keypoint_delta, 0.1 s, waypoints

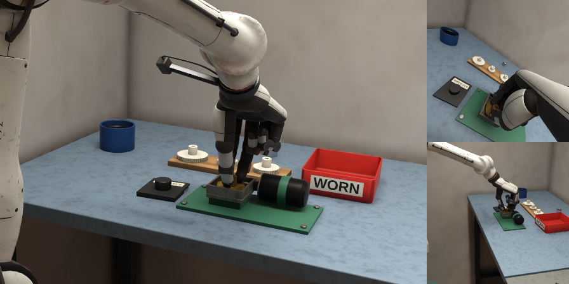R 53 377 1104, -4 100 5, 36 -3 93, 9, tips 21 47 176, 34 77 178, 8 78 177, -14 57 88, -30 56 79. Camera 440, 2 28 96, 100 -5 0

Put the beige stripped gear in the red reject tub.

R500499499504500509497501492t501516496i498490496m499493497r500501496l500501497
